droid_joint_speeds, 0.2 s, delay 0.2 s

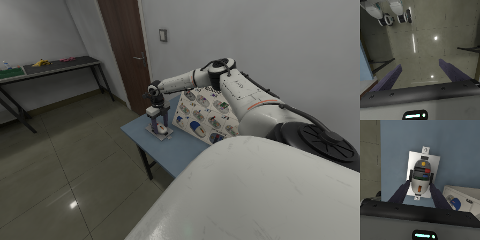R joints 96 52 -119 71 -79 68 19, 535 -416 39, 2 -1 -100, -4 -100 1, 68. L joints 135 33 -119 56 -58 108 -161, 519 318 421, 0 0 -100, 0 100 0, 128. Torso joints 366. Base. Head -52 40. Camera 122 -67 544, 47 -61 -64, -79 -61 0

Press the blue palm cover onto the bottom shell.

[0.32, 0.17, 0.09, 0.13, 0.02, 0.38, -0.09, 0.47, 0.00, 0.00, 0.00, 0.00, 0.00, 0.00, 0.00, 0.00, 0.000, 0.000, 0.000, 0.00, 0.00, 0.00]
